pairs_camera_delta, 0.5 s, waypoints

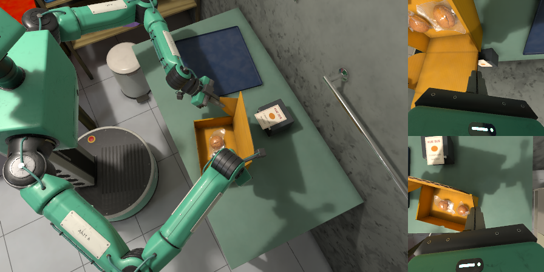R 128 114 986, 30 17 94, 53 79 -31, 1. L 70 -126 1141, 79 41 46, 28 -90 33, 1. Base. Camera 1187, 0 -36 -93

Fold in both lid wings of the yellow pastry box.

R: position x=-9 y=-14 z=+7 rotation rx=+1.0 ry=+9.0 rz=+19.8 grip=+1 | L: position x=-3 y=+23 z=-7 rotation rx=-0.1 ry=-5.9 rz=-20.1 grip=+2 | base forward=+0 left=+0 turn_left=+0.0
